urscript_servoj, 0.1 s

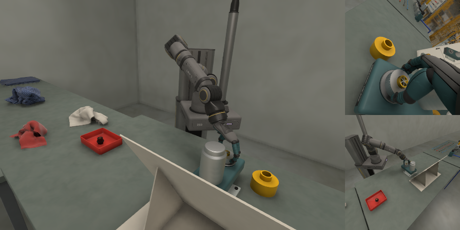R joints 74 46 71 116 -56 23 6, 504 -39 944, 0 0 -100, 93 36 0, 47, tips 6 10 104, 19 68 105, 4 70 105. Torso joints 578. Base. Camera 1006 -305 1308, -91 13 -38, 13 99 3
servoj([1.2843, 0.8025, 1.2437, 2.0203, -0.9762, 0.3932, 0.0969])
rq_move(107)
set_thumb([0.006, 0.010, 0.104])
set_index([0.019, 0.068, 0.105])
set_middle([0.004, 0.070, 0.105])
set_torso([0.578])
set_base([0.000, 0.000, 0.0000])

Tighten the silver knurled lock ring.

servoj([1.3034, 0.8623, 1.2765, 2.0002, -0.9714, 0.4365, 0.0113])
rq_move(153)
set_thumb([0.019, 0.053, 0.088])
set_index([0.017, 0.041, 0.098])
set_middle([0.004, 0.052, 0.101])
set_base([0.000, 0.000, -0.0004])
